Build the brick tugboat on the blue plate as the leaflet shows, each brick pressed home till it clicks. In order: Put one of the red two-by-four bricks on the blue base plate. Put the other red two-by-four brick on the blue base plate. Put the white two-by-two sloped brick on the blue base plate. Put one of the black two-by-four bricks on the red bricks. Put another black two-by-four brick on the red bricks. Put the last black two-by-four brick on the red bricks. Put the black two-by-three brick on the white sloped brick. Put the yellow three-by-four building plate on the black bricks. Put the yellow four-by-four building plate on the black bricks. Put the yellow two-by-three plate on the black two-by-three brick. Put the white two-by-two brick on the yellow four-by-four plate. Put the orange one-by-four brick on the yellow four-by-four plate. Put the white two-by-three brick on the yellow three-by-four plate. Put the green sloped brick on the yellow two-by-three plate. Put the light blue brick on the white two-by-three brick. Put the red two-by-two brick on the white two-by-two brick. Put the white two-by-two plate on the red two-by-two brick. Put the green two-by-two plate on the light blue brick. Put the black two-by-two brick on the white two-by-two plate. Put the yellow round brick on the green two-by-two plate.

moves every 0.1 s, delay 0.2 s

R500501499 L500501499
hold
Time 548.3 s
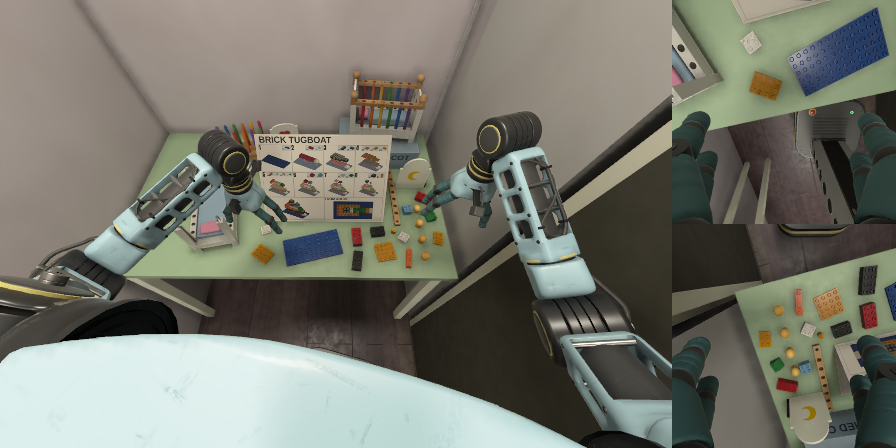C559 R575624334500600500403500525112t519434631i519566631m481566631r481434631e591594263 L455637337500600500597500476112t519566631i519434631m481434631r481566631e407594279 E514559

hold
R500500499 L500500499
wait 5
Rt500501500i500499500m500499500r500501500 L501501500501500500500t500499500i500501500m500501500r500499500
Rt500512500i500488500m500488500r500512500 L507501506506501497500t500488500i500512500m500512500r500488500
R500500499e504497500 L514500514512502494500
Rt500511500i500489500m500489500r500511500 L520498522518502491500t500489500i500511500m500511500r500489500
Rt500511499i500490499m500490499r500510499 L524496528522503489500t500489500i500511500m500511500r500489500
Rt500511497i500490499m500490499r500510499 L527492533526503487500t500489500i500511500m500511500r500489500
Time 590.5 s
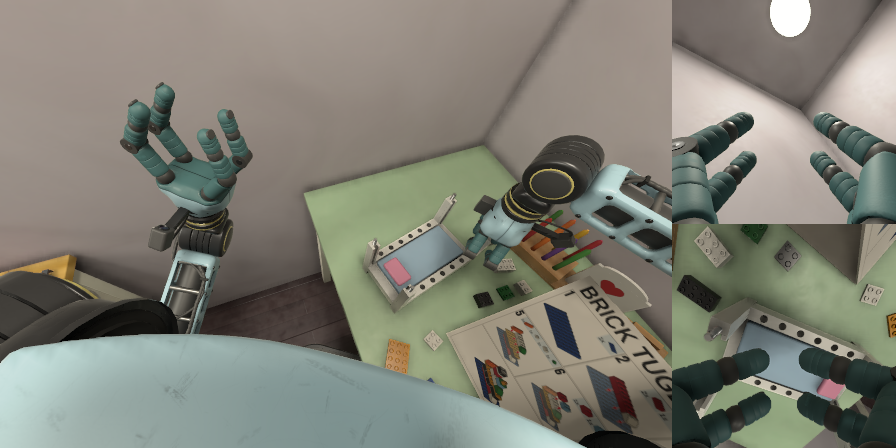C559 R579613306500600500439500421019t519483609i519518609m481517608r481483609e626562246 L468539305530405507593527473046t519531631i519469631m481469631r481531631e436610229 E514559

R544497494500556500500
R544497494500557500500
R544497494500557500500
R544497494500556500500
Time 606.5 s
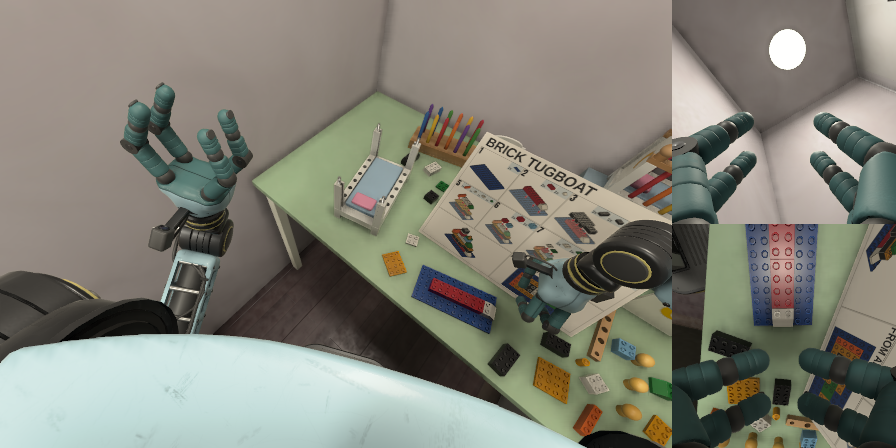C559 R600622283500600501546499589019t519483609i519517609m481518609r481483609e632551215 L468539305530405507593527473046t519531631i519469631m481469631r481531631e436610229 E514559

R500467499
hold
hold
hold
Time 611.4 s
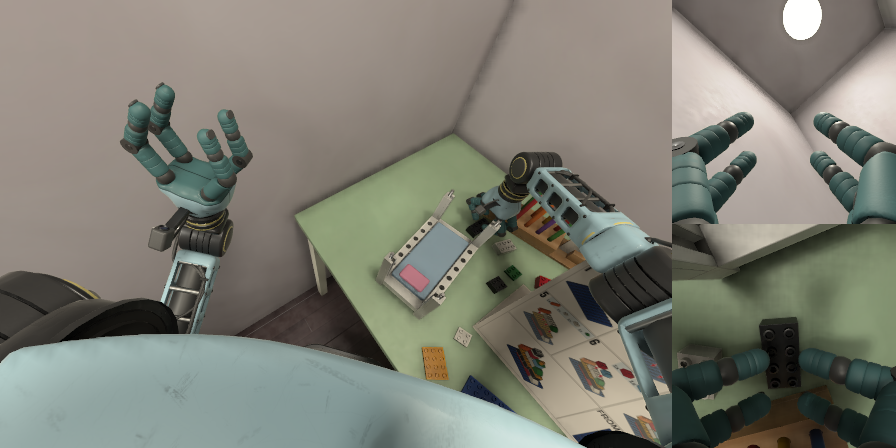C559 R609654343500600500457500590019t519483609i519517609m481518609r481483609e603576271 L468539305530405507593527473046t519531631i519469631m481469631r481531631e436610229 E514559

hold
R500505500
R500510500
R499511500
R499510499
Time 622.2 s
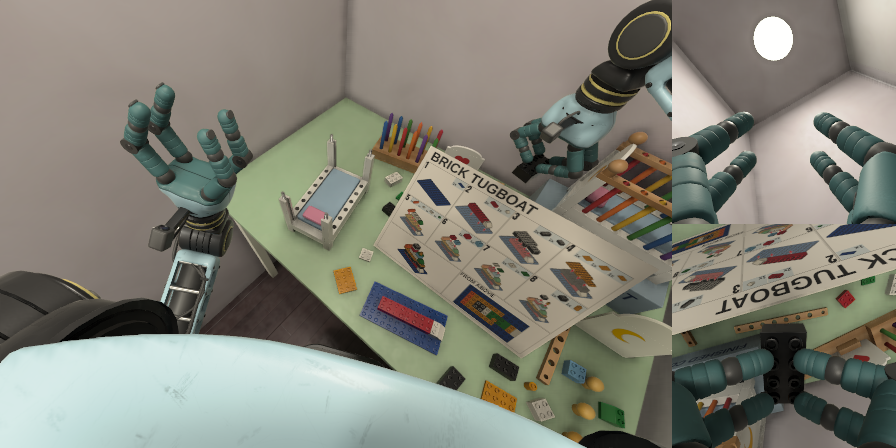C559 R597586333501600502445499584012t519486608i519514608m481515609r481485609e619552262 L468539305530405507593527473046t519531631i519469631m481469631r481531631e436610229 E514559

R437544451498484501500
R441555454499485501500
R444562457499486501500
R445565458499487501500
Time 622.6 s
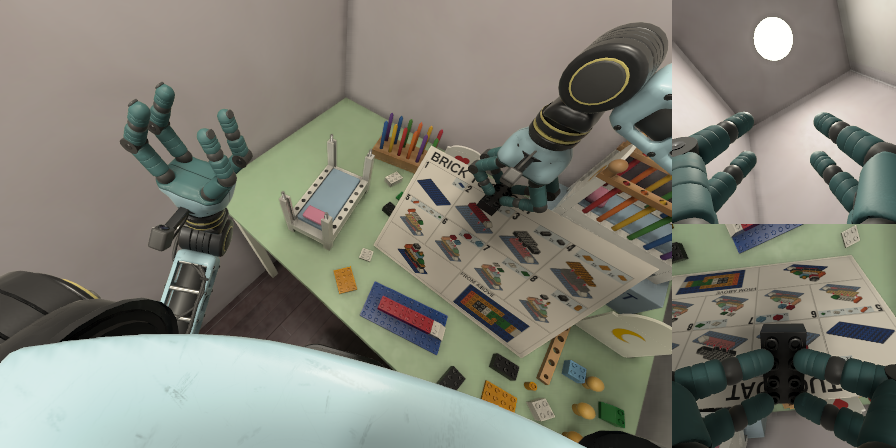C559 R575591317501600501431500573012t519486608i519514608m481515609r481485609e622553259 L468539305530405507593527473046t519531631i519468631m481469631r481531631e436610229 E514559

R445566459499487502500
R446566459499487502500e483531510
R448566460499487501500
R451566462500488501500e475538509
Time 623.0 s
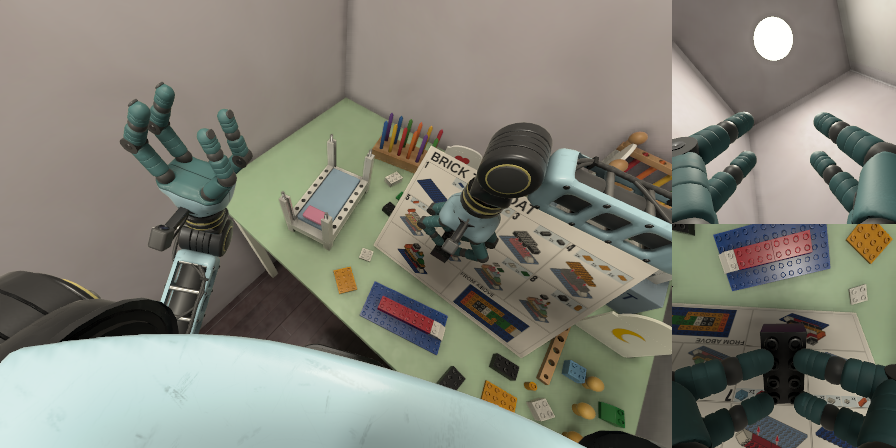C559 R558612304501600501421501561012t519486608i519514608m481515609r481485609e619562260 L468539305530405507593527473046t519531631i519468631m481469631r481531631e436610229 E514559

R459566469500490501500
R469563476500492501500
R481553485
R489541491
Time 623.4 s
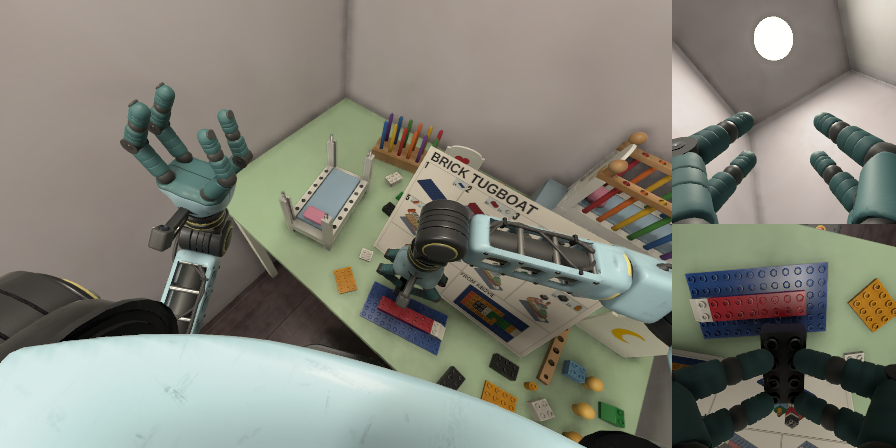C559 R542633292501600500414501550012t519486608i519514608m481515609r481485609e612574263 L468539305530405507593527473046t519531631i519469631m481469631r481531631e436610229 E514559

R495525495
R498513497
R500505499t500507496i500489492m500487489r500514489
Rt500505497i500491494m500489491r500511491
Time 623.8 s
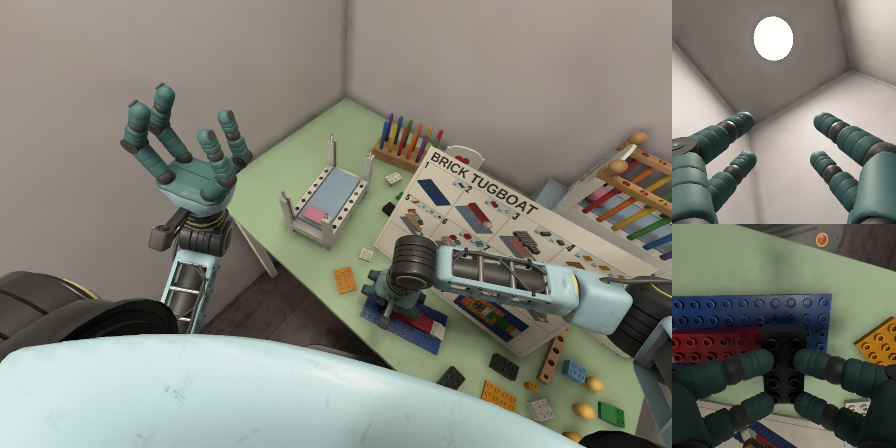C559 R536648288500600500411501546012t519486608i519514608m481515609r481485609e607581263 L468539305530405507593527473046t519531631i519468631m481469631r481531631e436610229 E514559

hold
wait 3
R500501500
hold
hold
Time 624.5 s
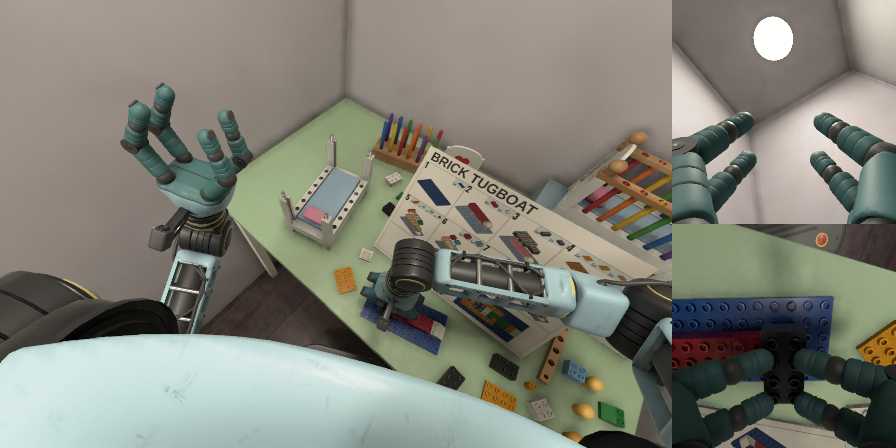C559 R536649288500600500411500546012t519486608i519514608m481515609r481485609e607582263 L468539305530405507593527473046t519531631i519468631m481469631r481531631e436610229 E514559

R500503500501499500500
R500505500
R500506499
R500505499
R500504500
R501503501
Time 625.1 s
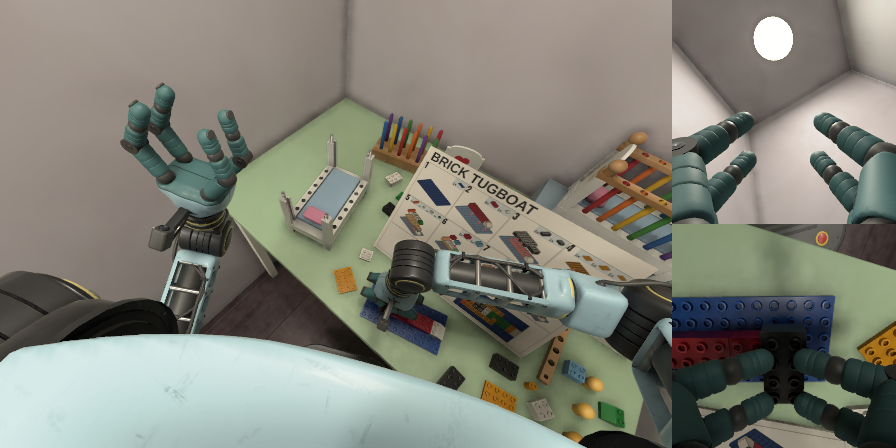C559 R536650288500600501411500546012t519486608i519514608m481515609r481485609e607582263 L468539305530405507593527473046t519531631i519468631m481469631r481531631e436610229 E514559

hold
R502502499t500506496i500490493m500487490r500513489
R501502498t500507496i500488492m500486489r500515488
R500502497t500508495i500487491m500485488r500516487
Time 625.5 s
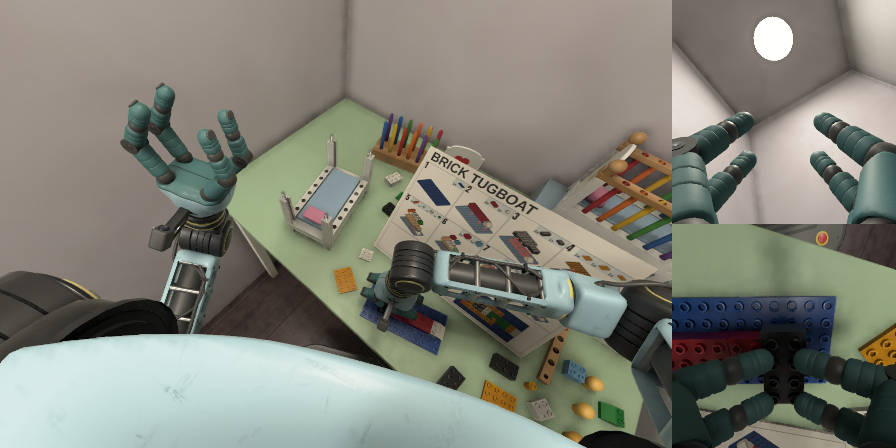C559 R536651288500600501411500546012t519486608i519514608m481515609r481485609e607582263 L468539305530405507593527473046t519531631i519468631m481469631r481531631e436610229 E514559

R499502498
R498502499
R498502500t500507496i500488492m500486489r500514488
R498502501t500505497i500491494m500489492r500512491
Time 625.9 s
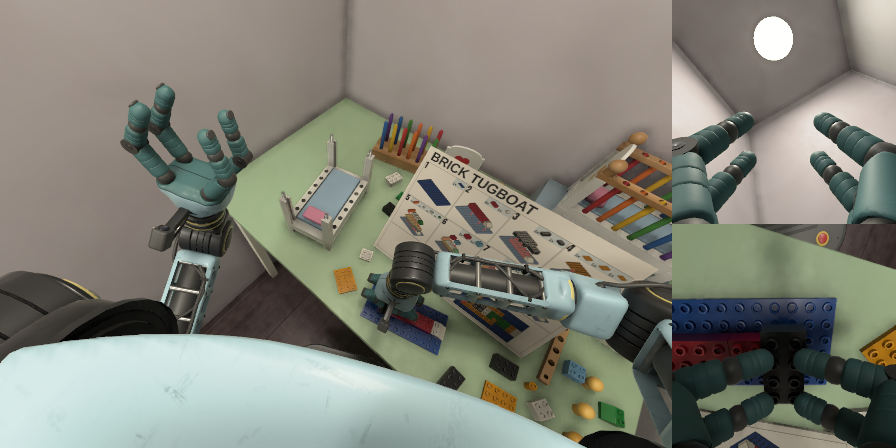C559 R537651288500600501411500546012t519486609i519514608m481515609r481485609e607582262 L468539305530405507593527473046t519531631i519468631m481469631r481531631e436610229 E514559

R499502502t500506497i500490493m500488491r500513490
R501502502t500507496i500488492m500486490r500514489
R501502501t500508495i500487491m500485488r500516487
R501503499
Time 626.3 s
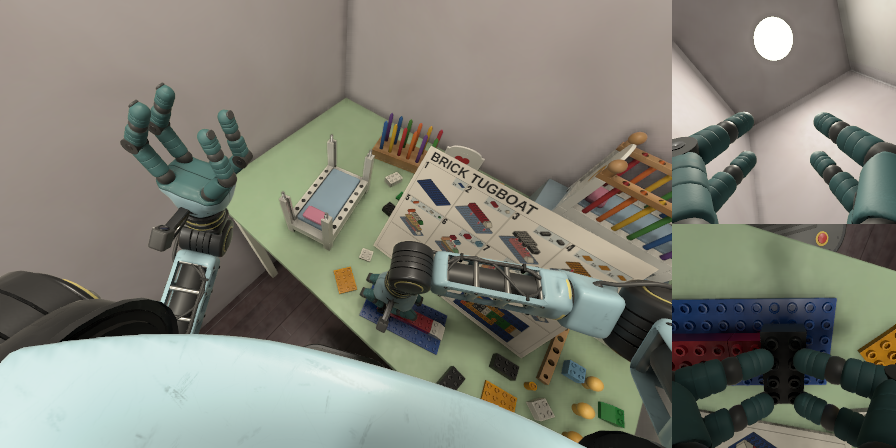C559 R536651288500600501411500546012t519486609i519514608m481515609r481485609e607582263 L468539305530405507593527473046t519531631i519468631m481469631r481531631e436610229 E514559

R501505499
R501508499
R501509499
R501510499
hold
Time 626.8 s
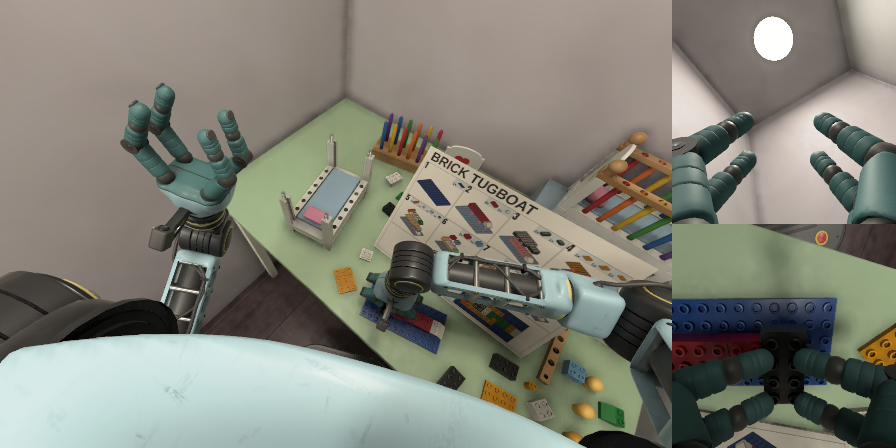C559 R536651288500600501411500546012t519486609i519514608m481515609r481485609e607583262 L468539305530405507593527473046t519531631i519468631m481469631r481531631e436610229 E514559

hold
R501505498499500500500t500509493i500486489r500515488
R501503498
R501502498m500484488r500516488
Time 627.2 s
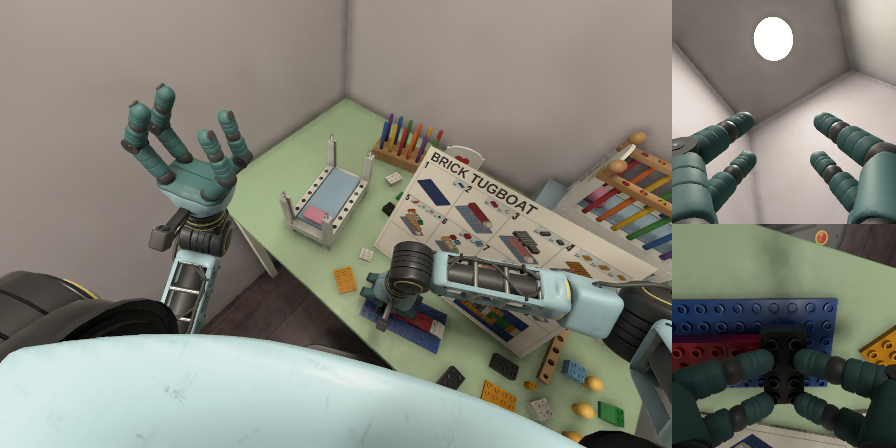C559 R536652289500600501411499546012t519486608i519514608m481515609r481485609e607583263 L468539305530405507593527473046t519531631i519468631m481469631r481531631e436610229 E514559

R501501498500500500500
hold
hold
Rt500507495i500489492m500488492r500512492
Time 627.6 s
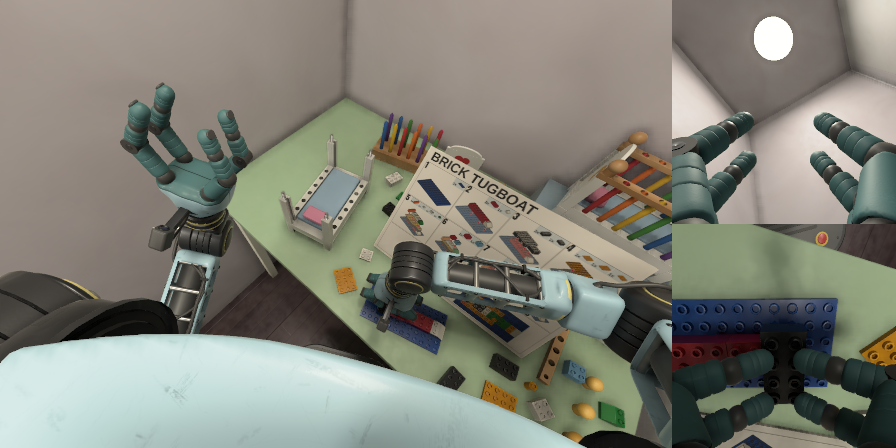C559 R536652288500600500411499546012t519486608i519514608m481515609r481485609e607583262 L468539305530405507593527473046t519531631i519468631m481469631r481531631e436610229 E514559

R500501500i500490493r500511492
hold
Rm500489492
Rt500503498i500495497m500494497r500506497
Rt500499500i500499500m500500501r500501500
Rt500498500i500502500m500502500r500498500
Rt500497500i500503500m500503500r500497500
Rt500498500
Rm500501500r500499500
R500499499t500499500i500501500
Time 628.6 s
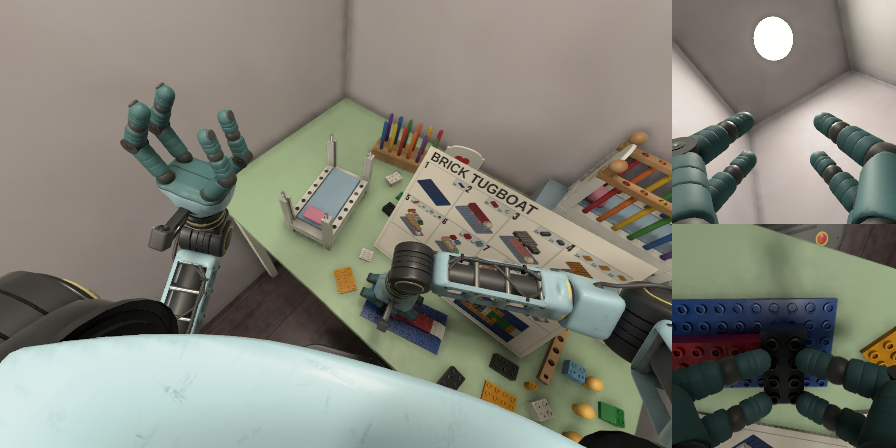C559 R536652288500600500411499546017t519484608i519516608m481517609r481483609e607583262 L468539305530405507593527473046t519531631i519468631m481469631r481531631e436610229 E514559

R500495499
R500489499t500504501i500496501m500495500r500505500
R500483500
R500482500t500504500i500495500m500495500r500505500
R500488500i500498499m500498499r500502499
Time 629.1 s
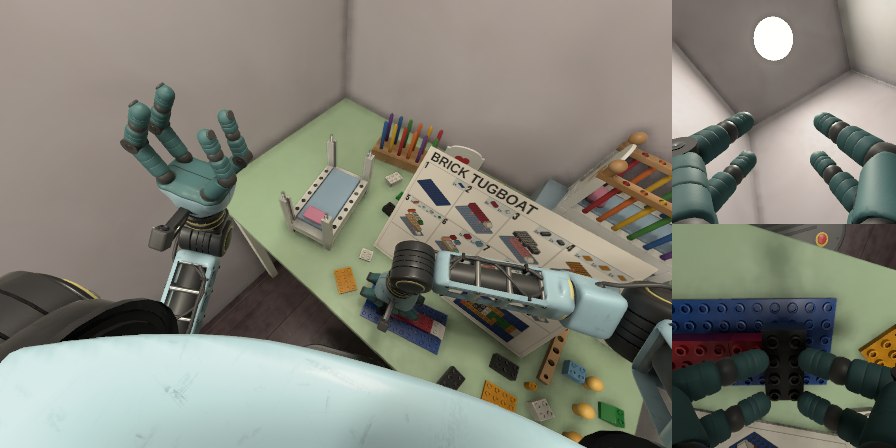C559 R536650288500600500411500546017t519483609i519516609m481517609r481483609e607582262 L468539305530405507593527473046t519531631i519468631m481469631r481531631e436610229 E514559

Rt500506496i500492494m500492495r500508495
Rt500502499i500497498m500497498r500503498
Rt500505497i500492495m500492495r500508495
Rt500500501i500500501m500500501r500500501
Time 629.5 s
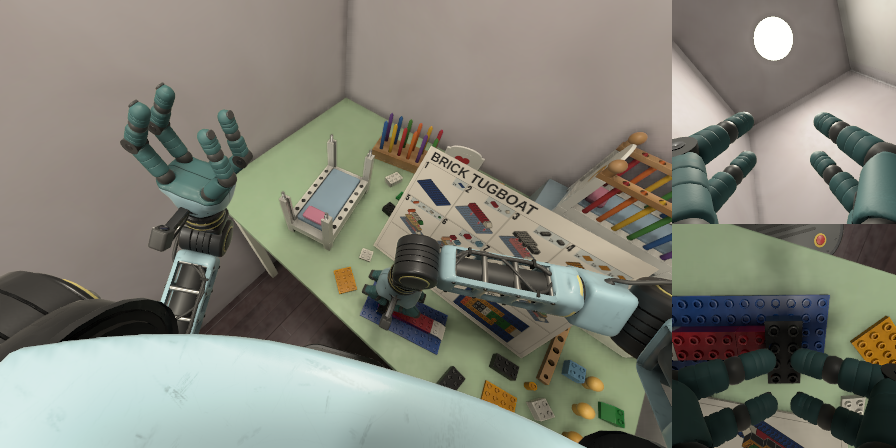C559 R536645288500600500411499546007t519488608i519511608m481511608r481488608e608581263 L468539305530405507593527473046t519531631i519468631m481469631r481531631e436610229 E514559

Rt500499502i500503503m500503503r500497503 B501500500
Rr500496504 B509502500
Ri500503503 B522505500
B536508500
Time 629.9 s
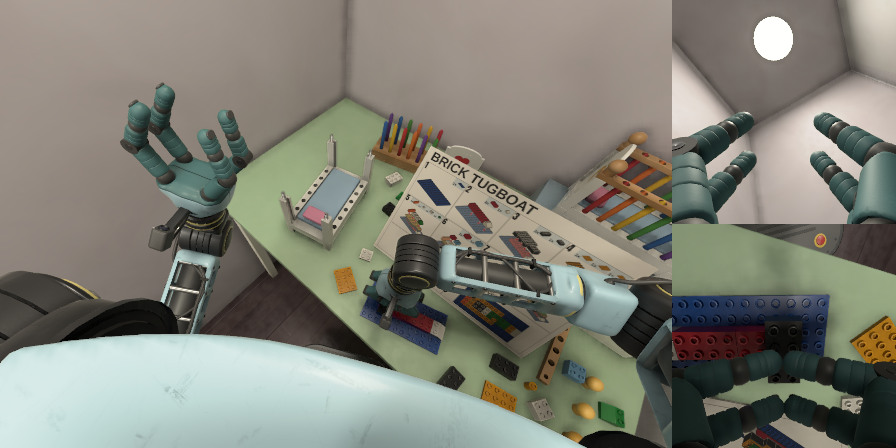C559 R536645288500600500411499546001t519491607i519508606m481508607r481492606e608581263 L468539305530405507593527473046t519531631i519469631m481469631r481531631e436610229 E514559

B545510500
B546510500
B539509500
B526506500
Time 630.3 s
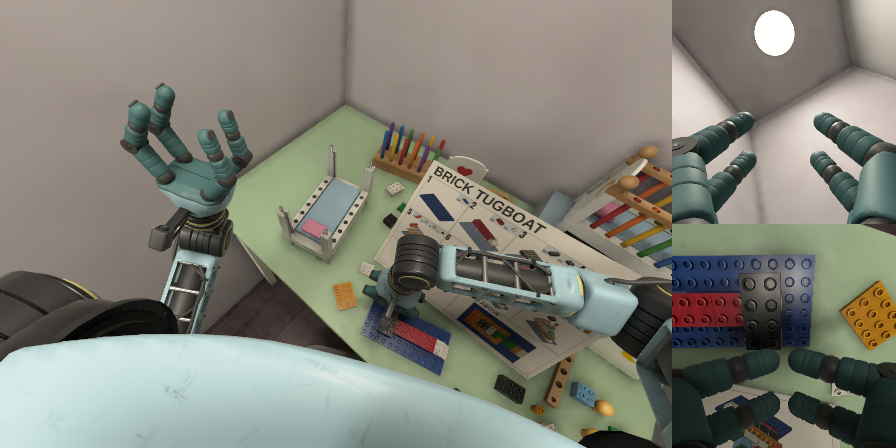C559 R536645288500600501411499546005t519490609i519511609m481511609r481489609e608581263 L468539305530405507593527473046t519531631i519468631m481469631r481531631e436610229 E514559

hold
hold
hold
hold
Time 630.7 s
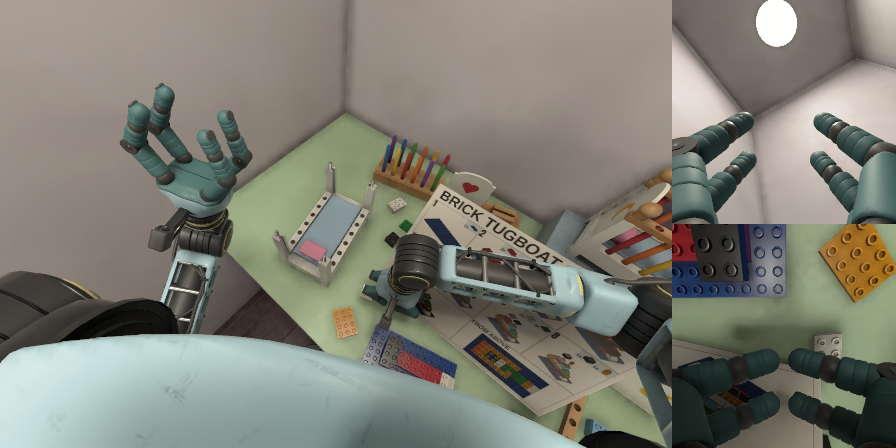C559 R536645287500600500411500546005t519490609i519511609m481511609r481489609e608581261 L468539304530405507593527473046t519531631i519468631m481469631r481531631e436610227 E514559

hold
hold
hold
R500498499
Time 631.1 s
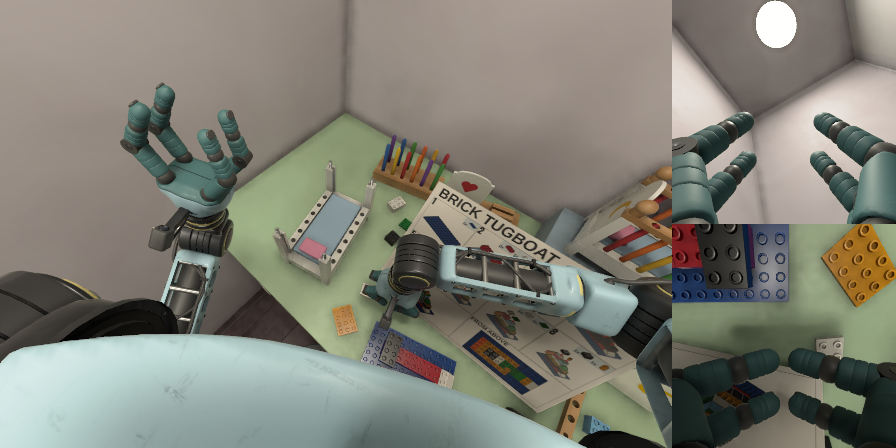C559 R536645288500600500411500546005t519490609i519511609m481511609r481489609e608581263 L468539305530405507593527473046t519531631i519468631m481469631r481531631e436610229 E514559

R503487500
R508473501
R522458502
R537447504500499499500
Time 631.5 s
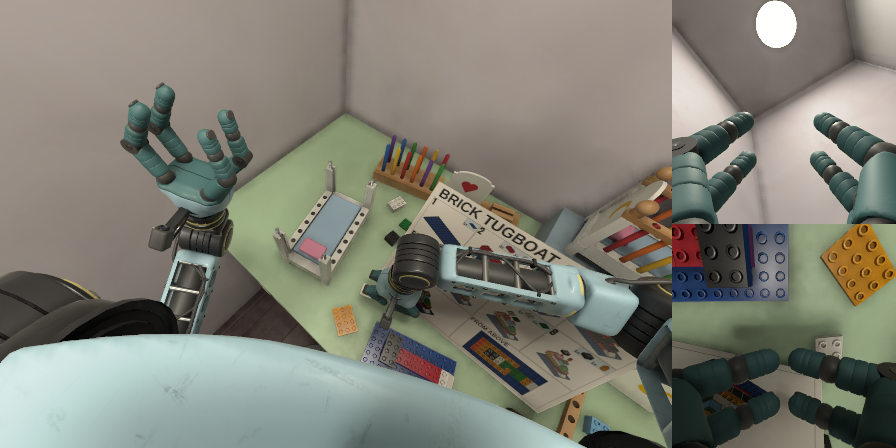C559 R537644288500600500411499546005t519490609i519511609m481511609r481489609e608580263 L468539305530405507593527473046t519531631i519468631m481469631r481531631e436610229 E514559

R552441505
R560439504
R564439503499498500500
R565439501
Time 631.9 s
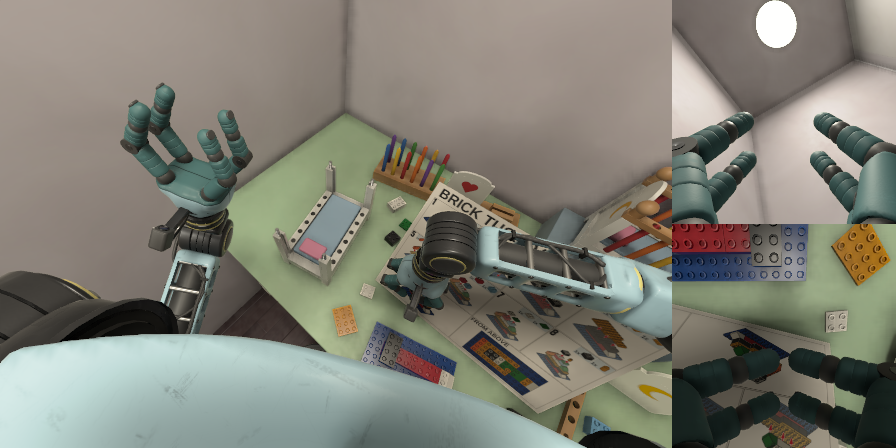C559 R546629289500600501411499545005t519490609i519511609m481511609r481489609e617572259 L468539305530405507593527473046t519531631i519468631m481469631r481531631e436610229 E514559

R565440499
R566441497499498499500
R569445494
R573452492500498499500
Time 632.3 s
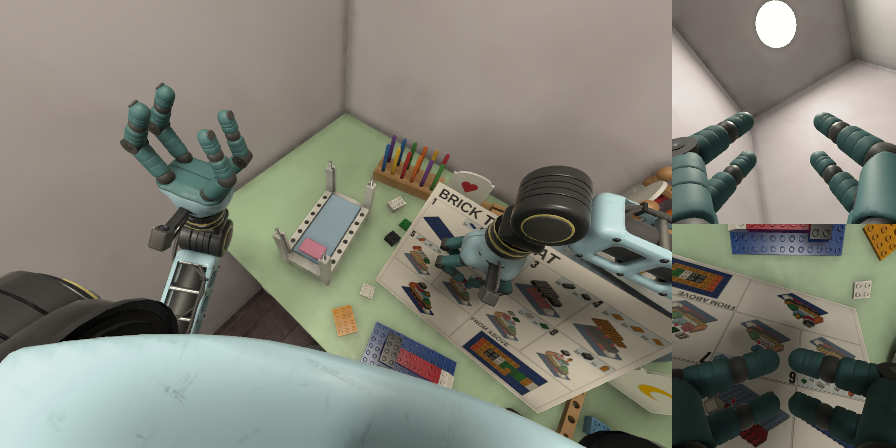C559 R567608290499600500410499544005t519490609i519511609m481511609r481489609e628558244 L468539305530405507592527473046t519531631i519468631m481469631r481531631e436610229 E514559

R579465488
R583479484500498499500
R586490479
R586497475499498499500
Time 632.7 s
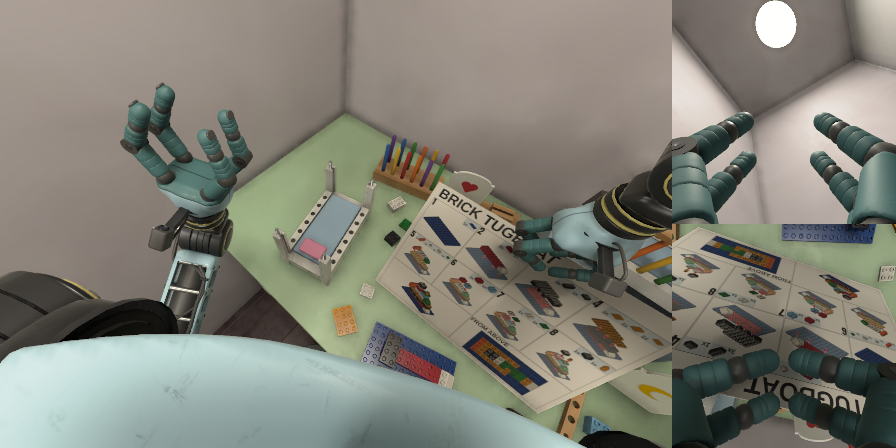C559 R590592288499600501409499542005t519490609i519511609m481511609r481489609e632549225 L468539305530405507592527473046t519531631i519468631m481469631r481531631e436610229 E514559

R586500472500498499500
R585504468500498499500e488489455
R583509464500498499500e487491461
R580516460500498499500e488495468
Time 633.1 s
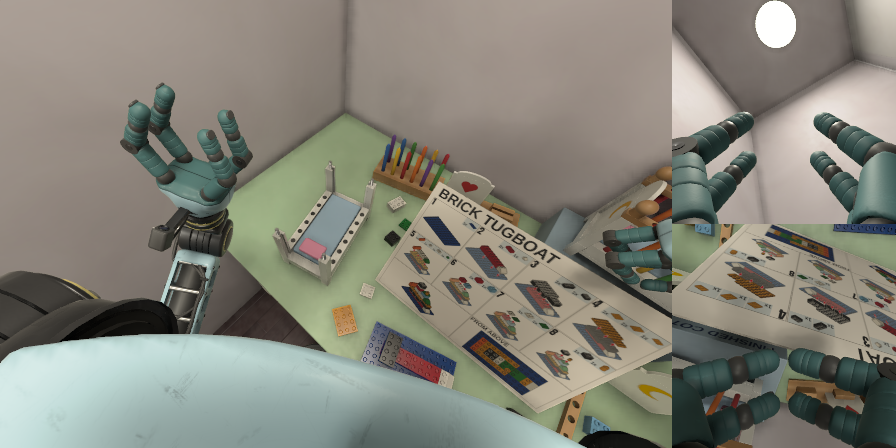C559 R618590281499600500408499540005t519490609i519511609m481511609r481489609e630543206 L468539305530405507592527473046t519531631i519468631m481469631r481531631e436610229 E514559

R576524458
R572532457500498498500
R566543457
R561552457499498498500
